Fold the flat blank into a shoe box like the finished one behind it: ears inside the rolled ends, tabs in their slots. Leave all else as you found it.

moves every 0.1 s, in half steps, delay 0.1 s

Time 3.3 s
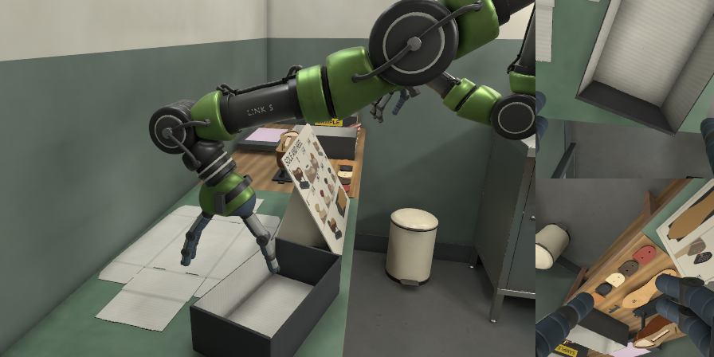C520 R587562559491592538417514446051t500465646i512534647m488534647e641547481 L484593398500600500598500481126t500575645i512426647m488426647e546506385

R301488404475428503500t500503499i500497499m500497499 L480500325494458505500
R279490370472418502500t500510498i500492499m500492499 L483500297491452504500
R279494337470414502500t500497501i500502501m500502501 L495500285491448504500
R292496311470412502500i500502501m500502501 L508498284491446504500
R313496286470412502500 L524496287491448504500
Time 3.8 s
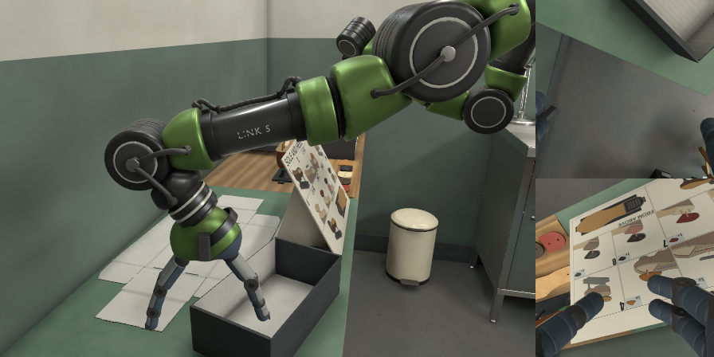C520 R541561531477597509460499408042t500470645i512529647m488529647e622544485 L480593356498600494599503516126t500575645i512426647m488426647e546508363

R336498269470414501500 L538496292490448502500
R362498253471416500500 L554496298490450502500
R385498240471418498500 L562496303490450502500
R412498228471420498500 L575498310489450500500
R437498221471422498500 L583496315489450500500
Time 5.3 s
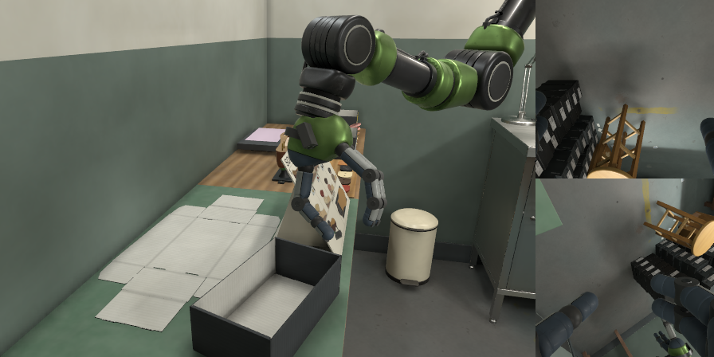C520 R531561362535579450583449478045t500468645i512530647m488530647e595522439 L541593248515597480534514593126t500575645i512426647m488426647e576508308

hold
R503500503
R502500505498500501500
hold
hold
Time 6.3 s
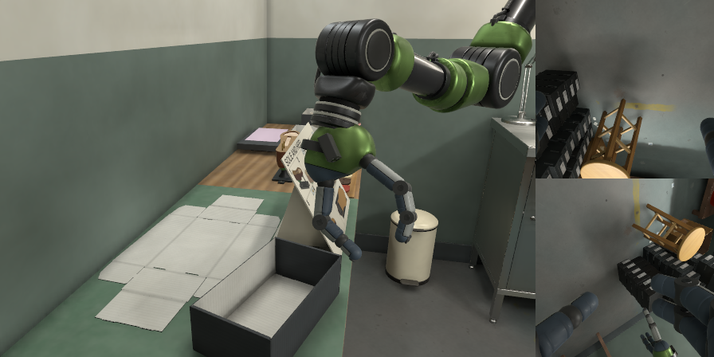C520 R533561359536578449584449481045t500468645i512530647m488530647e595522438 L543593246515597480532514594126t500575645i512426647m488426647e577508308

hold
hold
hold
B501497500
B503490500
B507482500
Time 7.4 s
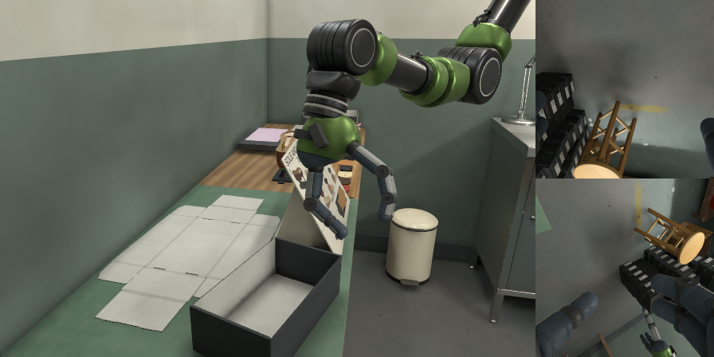C520 R531561378536578449584448481045t500468645i512530647m488530647e593523459 L539593265515597480532514593126t500575645i512426647m488426647e574509329

B520444499
B522440499
B523436499
B524433499
B524431499
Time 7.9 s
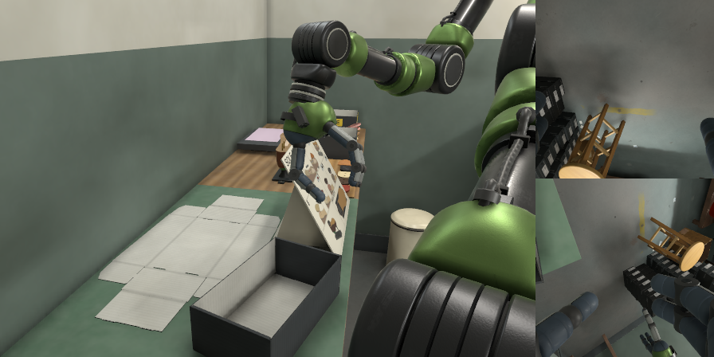C520 R527561407536578449584449481045t500468645i512530647m488530647e589522485 L535593294515597480533514593126t500575645i512426647m488426647e571508355

B524431499
B524431499
B525432499
B524434499
B523437499
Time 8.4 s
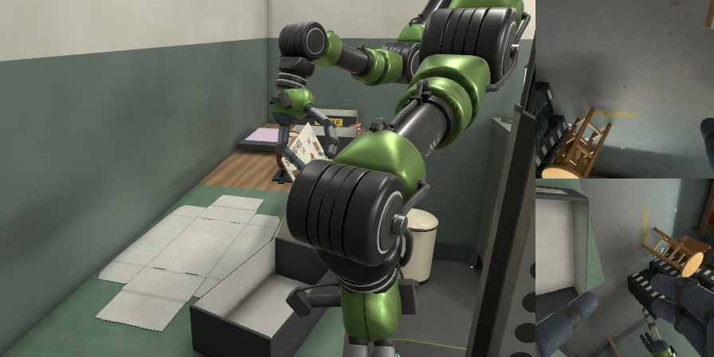C520 R522561450536578448584449481045t500468645i512530647m488530647e584522531 L530593337515597480533515593126t500575645i512426647m488426647e564508401

B521441499
B520445499
B518450499
B516455499
B513462499
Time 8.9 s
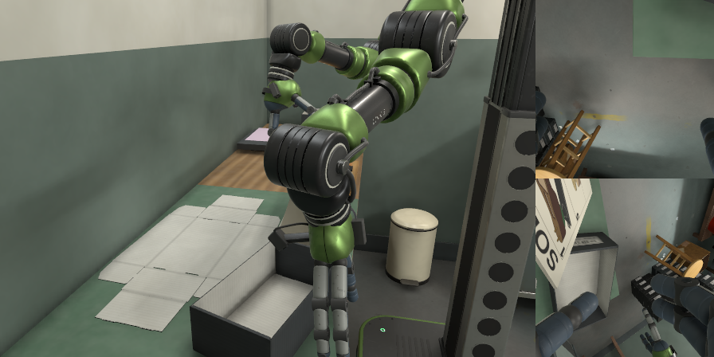C520 R518561479536578448583448480045t500468645i512530647m488530647e581522556 L526593366515597479533515593126t500575645i512426647m488426647e561508426

B511469500
B508477500
B506484500
B503492500
hold
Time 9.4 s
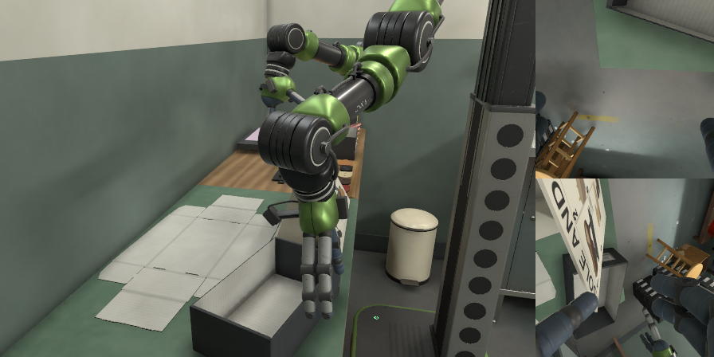C520 R516561496536578448583448480045t500468645i512530647m488530647e579522573 L524593383515597479534515593126t500575645i512426647m488426647e559507443

B500499500
hold
B501497500
B501496500
B502495500
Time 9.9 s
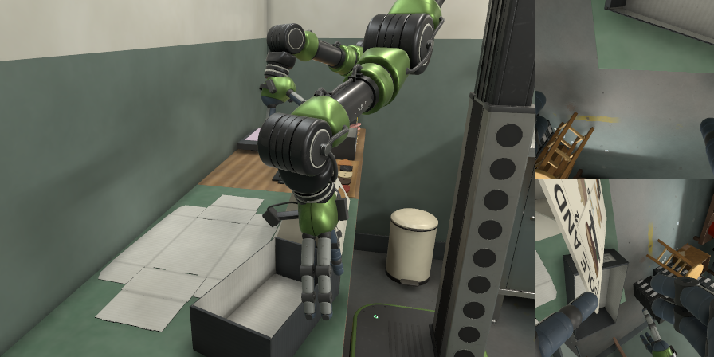C520 R516561496536578448583449480045t500468645i512530647m488530647e579522574 L523593383515597480533514593126t500575645i512426647m488426647e559508444

B502494499
B502494499
B502493500
B503493501
B503492500
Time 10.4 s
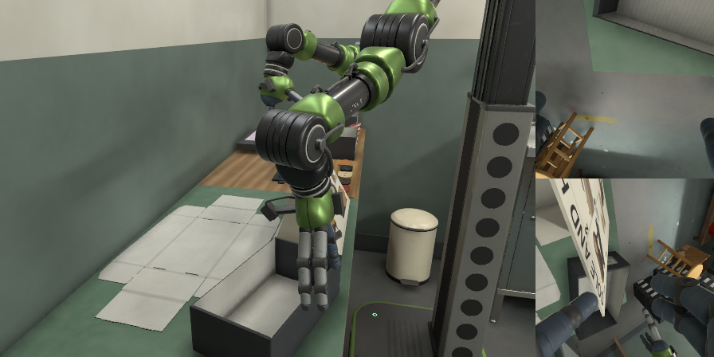C520 R515561500536578448583448480045t500468645i512530647m488530647e579522578 L523593387515597480534514593126t500575645i512426647m488426647e559508448

B503492500
B503491500
B504490500
B504490499
B504490500
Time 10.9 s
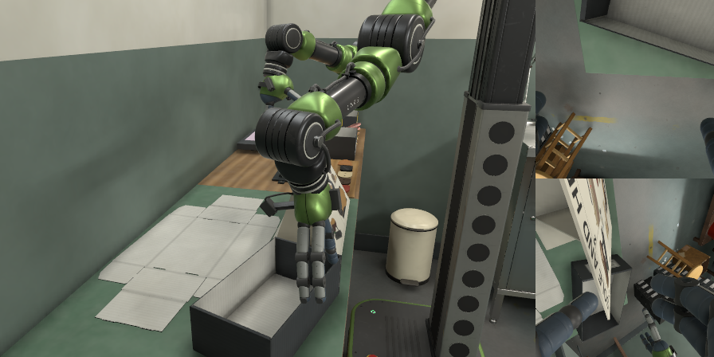C520 R515561505536578448583449480045t500468645i512530647m488530647e578522583 L522593392515597480534514593126t500575645i512426647m488426647e558508453

B503490500
B503489500
B504489499
B504489500
B504490500
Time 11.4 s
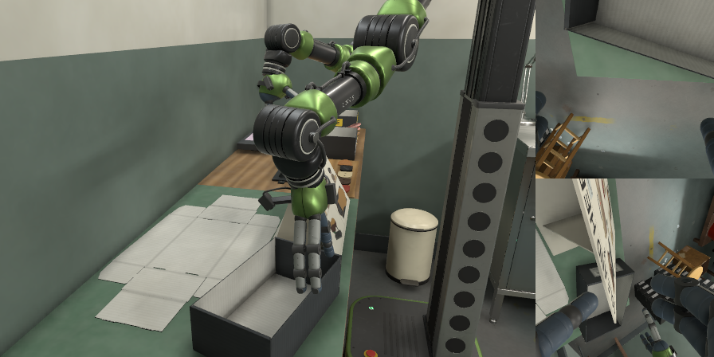C520 R514561510536578448583449480045t500468645i512530647m488530647e578522588 L522593397515597480534514593126t500575645i512426647m488426647e557508458

B503490500
B504490500
B503491500
B503491500
B503492500
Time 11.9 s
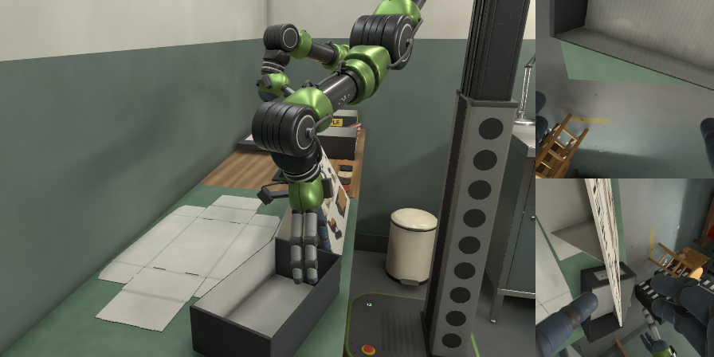C520 R513561516536578448583448480045t500468645i512530647m488530647e577522594 L521593403515597480534514593126t500575645i512426647m488426647e556508464

B503492500
B503493500
B502493499
B502494500
B502495500
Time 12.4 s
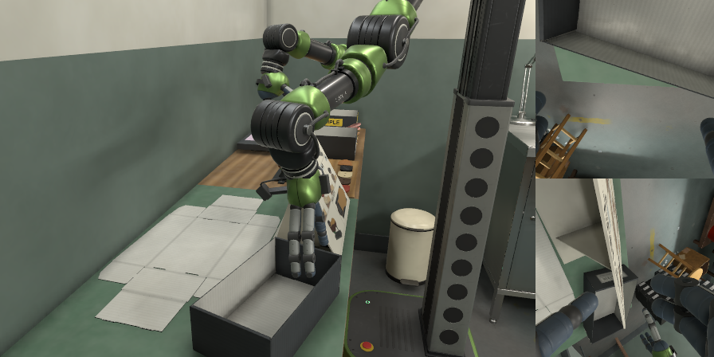C520 R513561520536578448583448480045t500468645i512530647m488530647e576522597 L520593407515597480534514593126t500575645i512426647m488426647e556508468

B502496500
B501497500
B501498500
hold
B500499500
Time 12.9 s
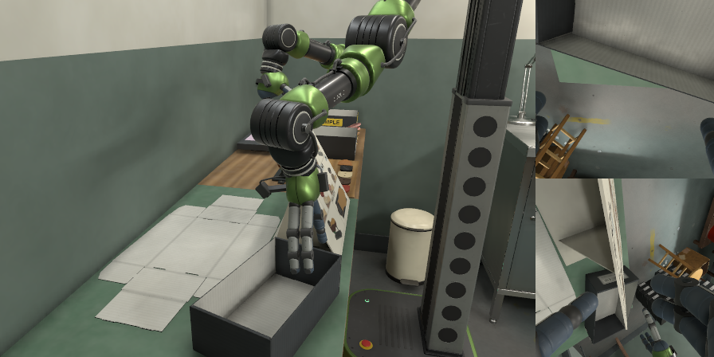C520 R513561522536578448583449480045t500468645i512530647m488530647e576522600 L520593409515597480534514593126t500575645i512426647m488426647e556508470

hold
hold
hold
hold
hold
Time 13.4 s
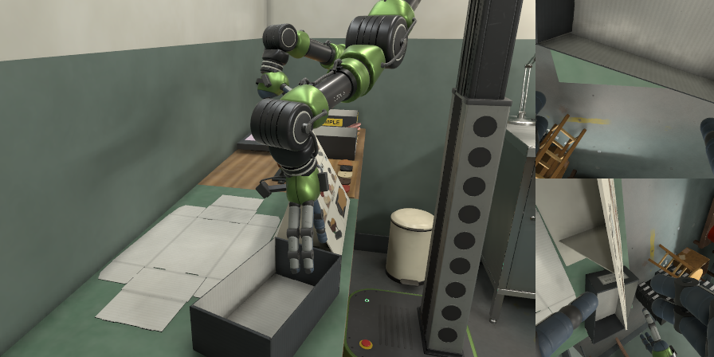C520 R513561523536578448583449480045t500468645i512530647m488530647e576522600 L520593410515597480534514593126t500575645i512426647m488426647e556508470

hold
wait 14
B500496500
B500483500
B499469500
B499462500
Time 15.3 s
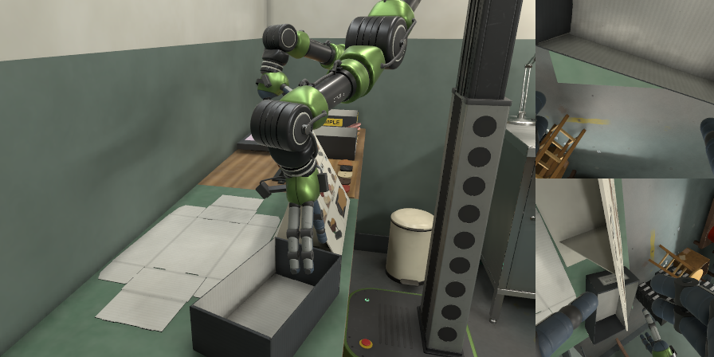C520 R513561525536578449583449480045t500468645i512530647m488530647e578523606 L521594412515597480534514593126t500575645i512426647m488426647e558509477

B499466500
B499479500
hold
hold
hold
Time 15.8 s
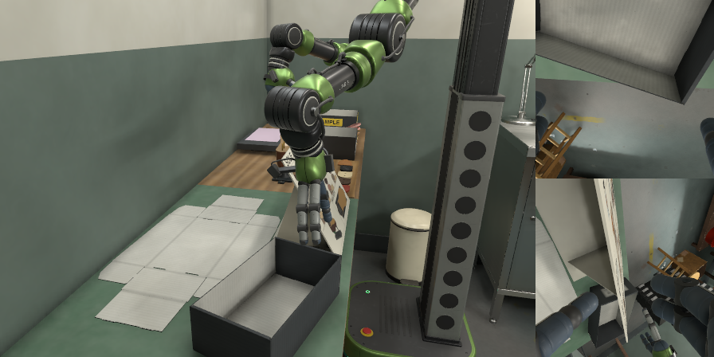C520 R518560542535577447583448481045t500468645i512530647m488530647e580522615 L525591428515597478534516593126t500575645i512426647m488426647e560507485

hold
hold
hold
hold
hold
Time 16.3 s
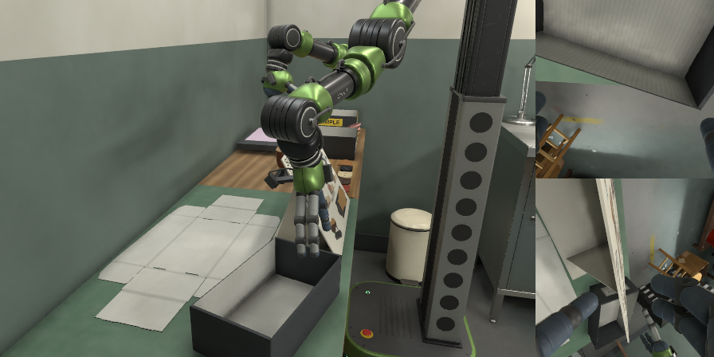C520 R517561538535578448583449480045t500468645i512530647m488530647e580523615 L524593424515597480534514593126t500575645i512426647m488426647e560509486

hold
hold
hold
hold
R503514488499500503500t500505500i500495500m500495500
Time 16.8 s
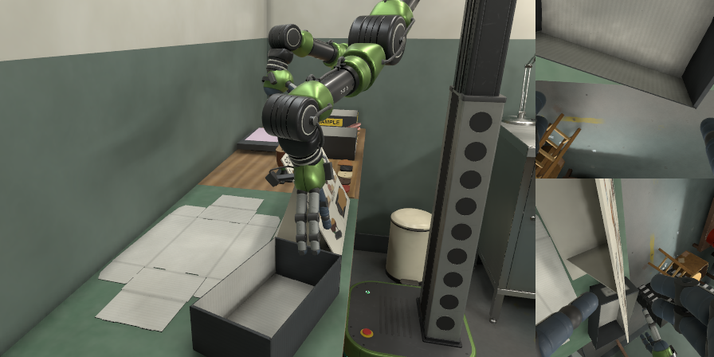C520 R517561537536578448583449480045t500468645i512530647m488530647e580522615 L524593424515597480534514593126t500575645i512426647m488426647e560508485

R505534472
R513554466500500504500t500505500i500495500m500495500
R521564473t500505500i500495500m500495500
R532566483501500502500t500505500i500495500m500495500
R537562490t500505500i500495500m500495500
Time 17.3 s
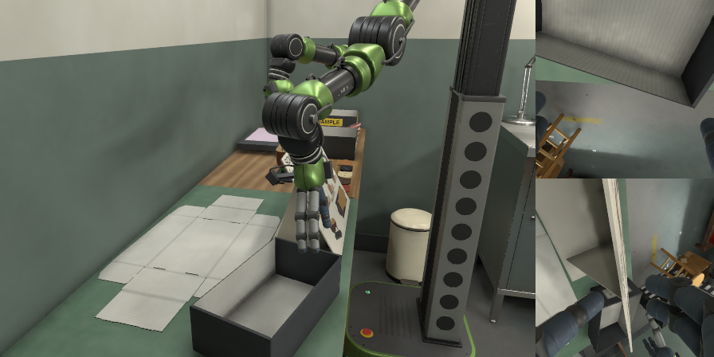C520 R518569532534578448584450480034t500474645i512525647m488525647e581521613 L524593425515597479534515593126t500575645i512426647m488426647e560508485

R531544497t500505500i500495500m500495500
R520524500t500505500i500495500m500495500
R510508502t500505500i500495500m500495500
Rt500505500i500495500m500495500
Rt500505500i500495500m500495500
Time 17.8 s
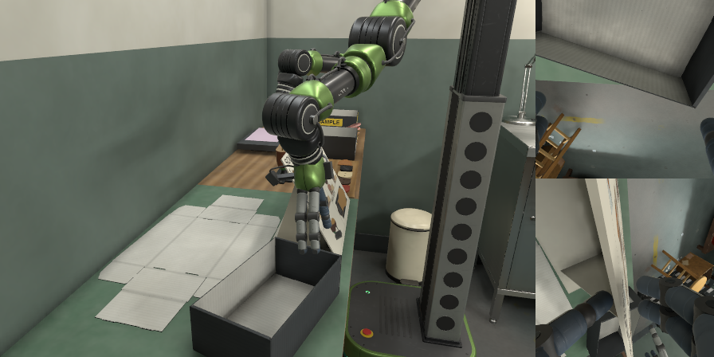C520 R523578531534578448584450480017t500483645i512517647m488517647e585524613 L524593425515597480534514593126t500575645i512426647m488426647e560508485

Rt500505500i500494500m500494500
Rt500505500i500494500m500494500
Rt500505500i500494500m500494500
Rt500505500i500494500m500494500
Rt500501500i500497500m500497500
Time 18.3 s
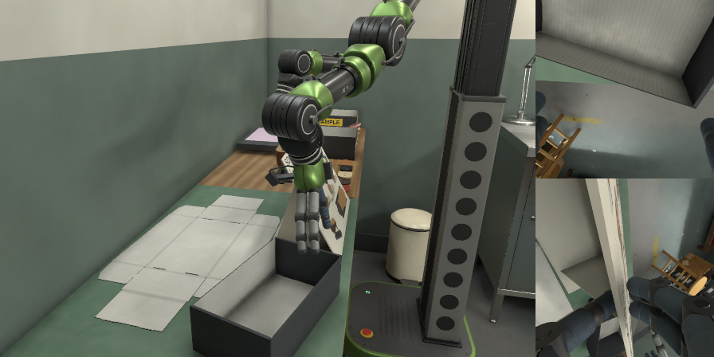C520 R523578531534578448584450480003t500489646i512509647m488509647e585524613 L524593424515597480534514593126t500575645i512426647m488426647e560508485

Rt500505497i500496498m500496498
R507496501501500502500t500513493i500491495m500491495
R523488496501500508500t500521488i500486492m500486492
R539478493503500516500
R552470490504500523500t500519490i500486493m500486493
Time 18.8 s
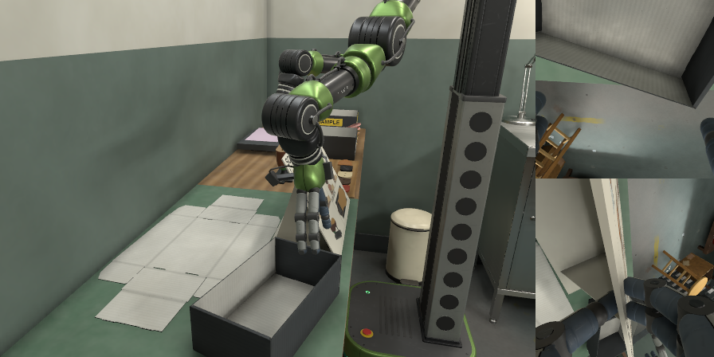C520 R524577530533580449585452480000t500492644i512506646m488506646e588527614 L524593424515597480534514593126t500575645i512426647m488426647e560508485

R560468488505500526500
R565468488505500526500
R567472487505500526500
R569476487507500525500
R568480485507500525500
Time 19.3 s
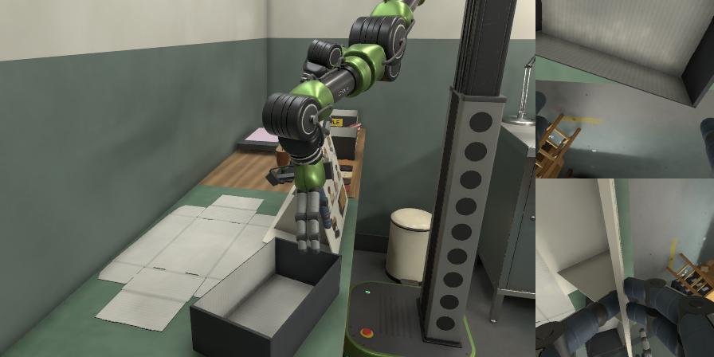C520 R535572528518586452592468478000t500492644i512506646m488506646e598533615 L524593424515597480534514593126t500575645i512426647m488426647e560508485

R556480488505500522500
R539478493502500514500
R522472499501500508500
R509466500
R503458503
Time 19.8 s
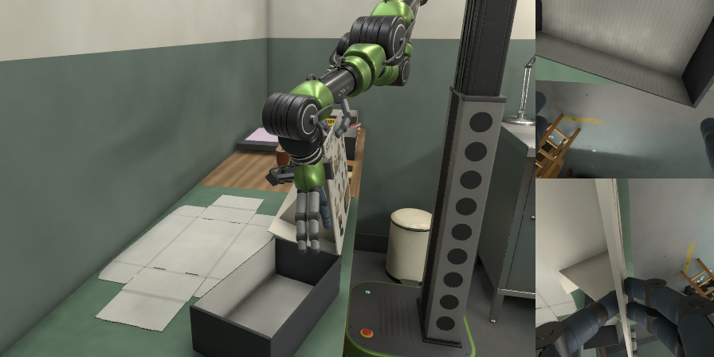C520 R546567525506589455596483477000t500492644i512506646m488506646e606536616 L524593424515597480534514593126t500575645i512426647m488426647e560508485

R501454502
R503466503
hold
hold
R503496501
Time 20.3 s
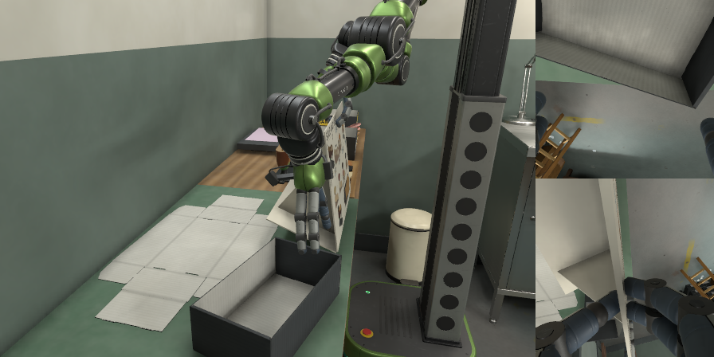C520 R546561525506589455596483477000t500492644i512506646m488506646e606535615 L524593424515597480534514593126t500575645i512426647m488426647e560508485

hold
R499496503
R489496505
R474496510
R457496513
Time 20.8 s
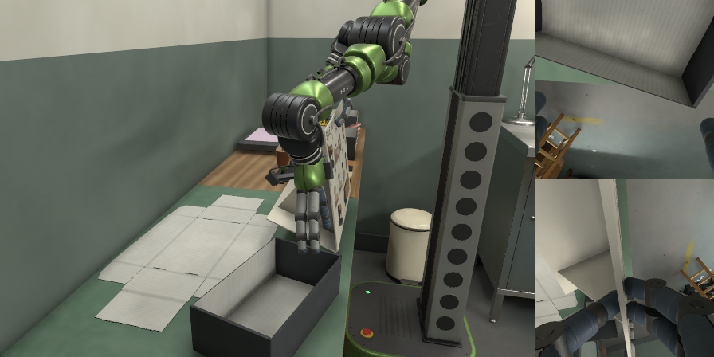C520 R544561526506589455596483477000t500492644i512506646m488506646e605535615 L524593425515597480534514593126t500575645i512426647m488426647e560508485

R446496516
R429498519
R414498524
R400496526
R391496530
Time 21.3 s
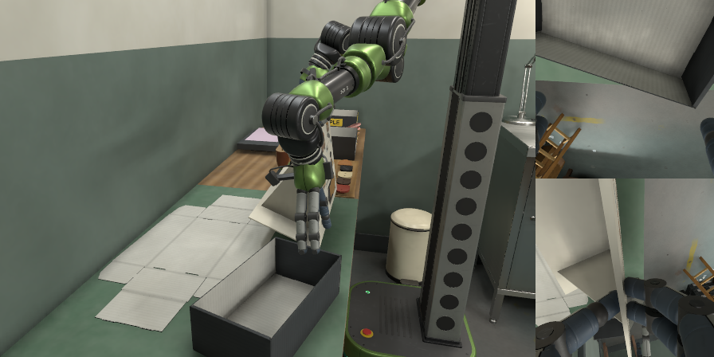C520 R530561529506589455596482477000t500492644i512506646m488506646e596531613 L524593424515597480534514593126t500575645i512426647m488426647e560508485

R384496530
R385496532
R390496534
R396496536
R402496540
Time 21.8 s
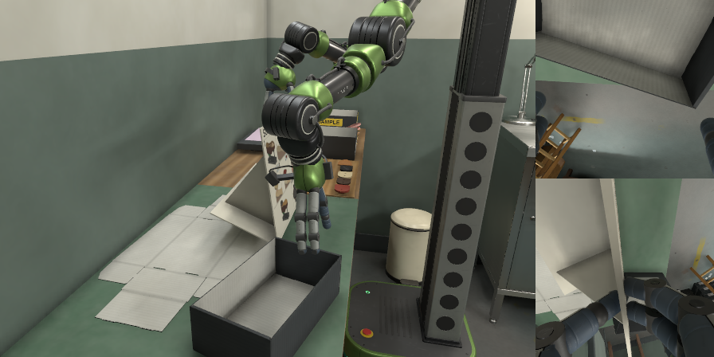C520 R507561534506589455596482477000t500492644i512506646m488506646e585524612 L524593424515597480534514593126t500575645i512426647m488426647e560508485

R405494543
R409494546
R413494550
R421496562
R428496574
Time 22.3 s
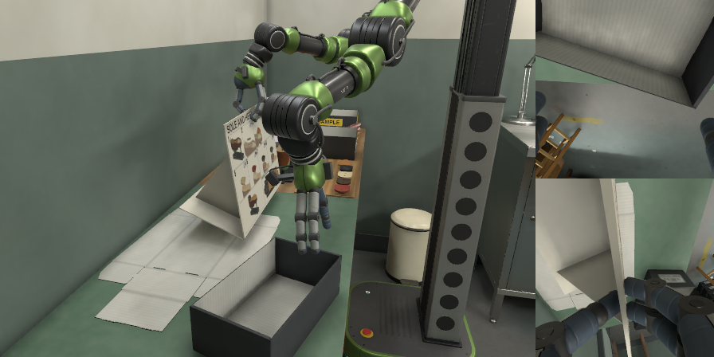C520 R484561544506589455596482477000t500492644i512506646m488506646e569512614 L524593424515597480534514593126t500575645i512426647m488426647e560508485

R440496586
R452496594
R467494603
R479494608
R490496614
